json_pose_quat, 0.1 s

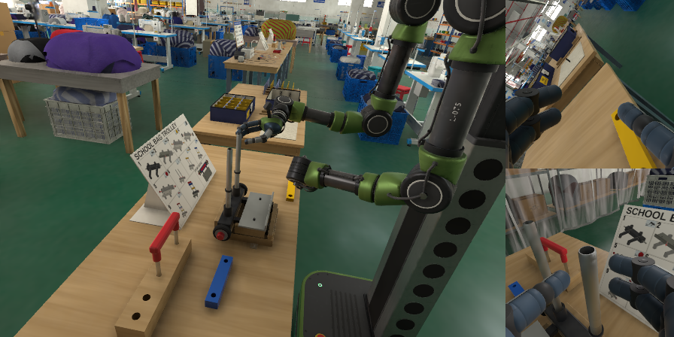R 542 -8 302, 68 69 -24, 71 -70 1, 34, tips 0 -26 145, 12 25 146, -12 24 146. L 313 -135 156, 5 -98 -19, -57 13 -81, 50, tips 0 34 145, 12 -33 146, -12 -33 147. Base. Camera 371 869 685, 13 -86 -49, -98 -19 7
{"right": {"position": [0.542, -0.008, 0.302], "rotation": [0.236, -0.726, -0.307, -0.568], "gripper": 0.034, "thumb": [0.000, -0.026, 0.145], "index": [0.012, 0.025, 0.146], "middle": [-0.012, 0.024, 0.146]}, "left": {"position": [0.313, -0.135, 0.156], "rotation": [0.173, 0.246, -0.730, 0.614], "gripper": 0.050, "thumb": [0.000, 0.034, 0.145], "index": [0.012, -0.033, 0.146], "middle": [-0.012, -0.033, 0.147]}, "base": [0.000, 0.000, 0.000]}

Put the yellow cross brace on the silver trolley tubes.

{"right": {"position": [0.522, -0.031, 0.309], "rotation": [0.234, -0.729, -0.294, -0.573], "gripper": 0.036, "thumb": [0.000, -0.027, 0.145], "index": [0.012, 0.026, 0.147], "middle": [-0.012, 0.026, 0.146]}, "left": {"position": [0.315, -0.137, 0.154], "rotation": [0.162, 0.158, -0.789, 0.572]}}
